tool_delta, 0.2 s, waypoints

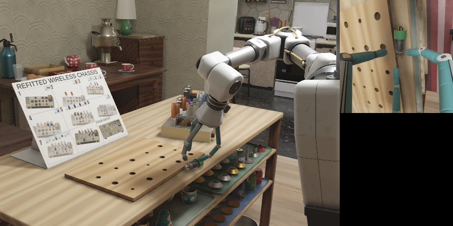R 87 486 1208, -28 91 30, 26 37 -89, 46, tips 0 -30 200, 26 15 199, -25 15 199. Base. Camera 548, 1 28 96, 100 -3 0

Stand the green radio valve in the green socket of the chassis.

R501500501500500500501t500500500i500499500m500500500 B500500500
